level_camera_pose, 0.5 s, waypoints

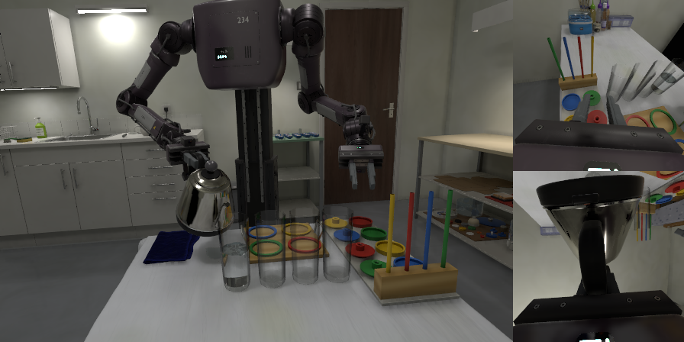R -148 142 756, 50 15 -85, 86 1 51, 18. L 257 208 732, -17 55 -82, -98 0 21, 30. Base. Camera 395, -1 22 98, 100 4 0
R463536439550515415586501551018 L564552433483555418402500521030 B500500500

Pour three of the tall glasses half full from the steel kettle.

R476534440558513419581500558000
